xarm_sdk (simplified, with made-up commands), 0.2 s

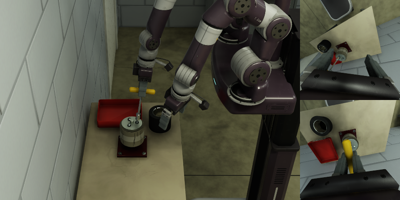R 419 -2 285, 13 8 -99, -2 100 8, 19. L 310 201 327, 18 -21 -96, 61 79 -6, 94. Base. Camera 385 1450 1367, 0 -79 -61, -100 0 0
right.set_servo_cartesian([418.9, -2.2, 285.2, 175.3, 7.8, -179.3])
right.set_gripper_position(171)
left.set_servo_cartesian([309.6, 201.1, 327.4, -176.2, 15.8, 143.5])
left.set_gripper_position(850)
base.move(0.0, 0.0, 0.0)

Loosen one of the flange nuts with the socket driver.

right.set_servo_cartesian([420.1, -1.5, 280.3, 175.3, 7.8, -179.3])
right.set_gripper_position(3)
left.set_servo_cartesian([309.7, 201.4, 327.3, -176.2, 15.8, 143.5])
base.move(-0.1, -0.1, 0.0)
